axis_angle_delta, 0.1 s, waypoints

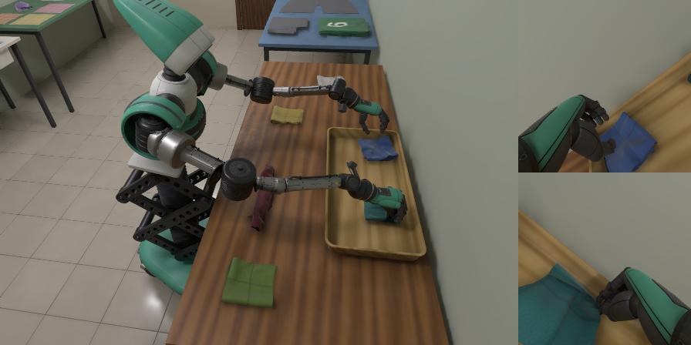R 817 -211 821, 38 1 -93, 92 5 38, 0, tips 14 38 125, 22 50 126, 4 50 126, -13 48 122, -28 49 110. L 778 146 896, 31 -3 -95, -95 8 -31, 36, tips 15 -21 124, 21 -72 125, 4 -72 125, -13 -73 122, -28 -75 109. Base. Camera 513 -1021 1680, -12 74 -66, 99 14 -3

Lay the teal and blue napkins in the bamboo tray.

right rotation: 0.54 0.50 -0.68 0.6; thumb: 0.3 1.3 -0.4; index: -0.1 -0.7 -0.3; middle: 0.1 -0.4 -0.2; ring: 0.0 0.1 0.0; little: 0.0 0.0 0.0
left rotation: 0.48 -0.87 -0.09 0.3; gripper: 3.6; thumb: 0.0 0.0 0.0; middle: 0.0 0.0 0.0; little: 0.0 0.0 0.0
base: 0.0 0.0 0.0
